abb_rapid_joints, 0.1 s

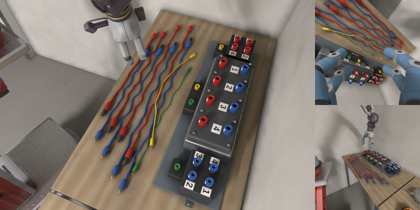R joints 69 26 111 25 45 -141, 382 -449 351, 29 10 -95, 55 80 25, 67, tips 18 -45 147, 18 38 147, -18 38 147, -18 -38 147. Torso joints 613. Base. Camera 30 -827 852, 41 34 -85, 64 -77 1
MoveAbsJ [68.8,26.0,110.7,25.2,45.4,-140.9], vmax, fine, tool0;
g_MoveTo 66.9;
Set_thumb [18.4,-45.2,147.0];
Set_index [18.4,37.7,147.0];
Set_middle [-18.4,37.7,147.0];
Set_ring [-18.4,-37.7,147.0];
Set_torso [613.0];
Set_base [0.0,0.0,0.0];

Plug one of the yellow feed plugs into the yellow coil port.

MoveAbsJ [68.2,27.1,110.7,32.4,45.5,-136.4], vmax, fine, tool0;
g_MoveTo 49.8;
Set_thumb [18.4,-37.2,147.0];
Set_index [18.4,26.2,147.0];
Set_middle [-18.4,26.2,147.0];
Set_ring [-18.4,-26.2,147.0];
Set_base [-0.1,0.0,0.0];
